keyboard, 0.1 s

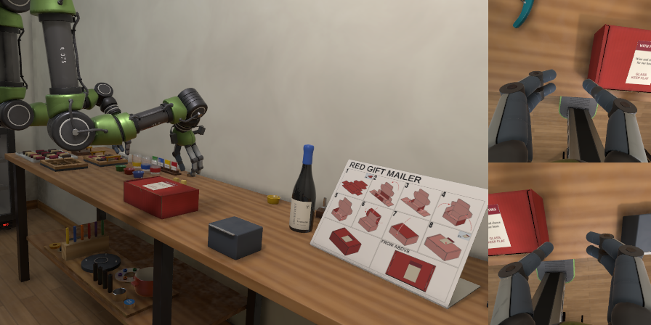R -168 268 1236, 17 97 17, 73 0 -69, 50, tips 0 -34 145, 12 33 146, -12 33 146. L -476 270 1523, 17 97 16, 73 -1 -68, 40, tips 0 29 146, 12 -28 147, -12 -29 147. Base. Camera 463, 1 19 98, 100 -7 0

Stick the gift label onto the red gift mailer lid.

L> x1
